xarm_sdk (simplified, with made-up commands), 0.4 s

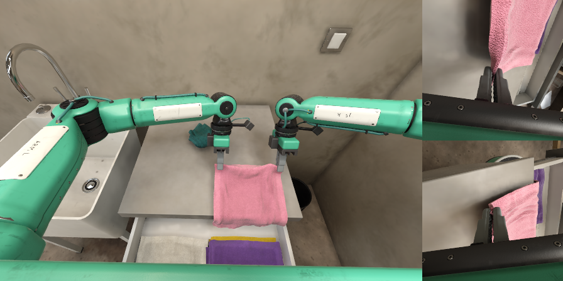R 478 -230 936, -44 0 -90, -90 0 44, 4. L 480 -25 940, -44 1 -90, -90 1 44, 4. Base. Camera 135 0 1463, 66 1 -75, 2 -100 0
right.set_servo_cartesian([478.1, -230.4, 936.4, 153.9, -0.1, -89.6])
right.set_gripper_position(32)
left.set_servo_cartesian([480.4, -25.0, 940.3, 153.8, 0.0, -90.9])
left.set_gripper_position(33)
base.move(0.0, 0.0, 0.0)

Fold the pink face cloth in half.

right.set_servo_cartesian([515.4, -230.3, 919.3, 153.9, -0.1, -89.7])
right.set_gripper_position(0)
left.set_servo_cartesian([517.5, -25.4, 923.4, 153.9, 0.0, -90.8])
left.set_gripper_position(21)
